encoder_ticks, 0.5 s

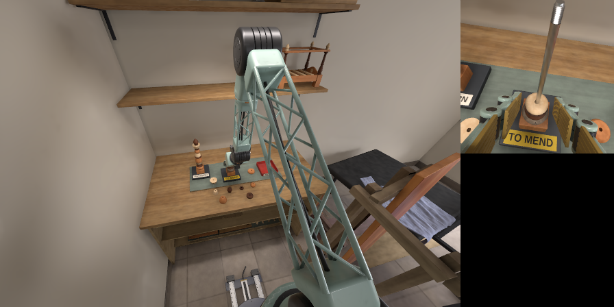R joints 0 53 120 0 -33 0, 891 -3 151, 64 0 -77, 0 -100 0, 60. Torso joints 334. Base. Camera 64 191 934, 76 -17 -63, -22 -98 0
2051,2655,3416,2044,1669,2050,60,334,0,0,2048

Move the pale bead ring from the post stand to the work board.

2051,2660,3398,2044,1680,2050,60,334,0,0,2048
